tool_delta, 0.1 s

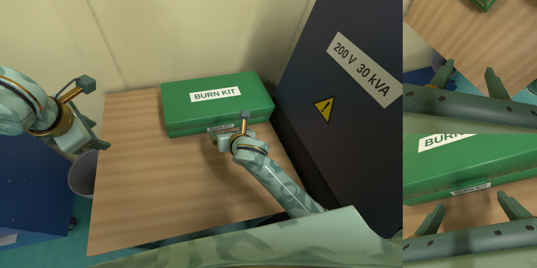R 89 531 364, -15 65 75, 98 1 18, 100. L -256 374 248, 4 93 36, 62 26 -74, 60. Base. Head -11 56. Camera 617, 0 83 56, 100 0 0

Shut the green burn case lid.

R500500500500500500500 L500500500 B500500500 E500500
